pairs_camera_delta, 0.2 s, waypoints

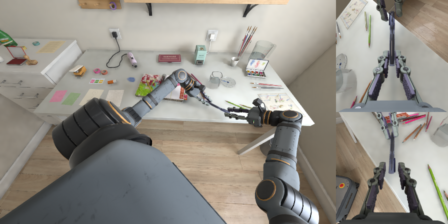R 334 1 644, -64 -14 76, 62 -67 40, 28. L 230 -61 691, 76 53 38, -54 84 -7, 12. Camera 592, 0 -58 -82

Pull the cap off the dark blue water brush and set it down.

R: position x=-8 y=-6 z=+4 | L: position x=+0 y=+0 z=+0 grip=-12
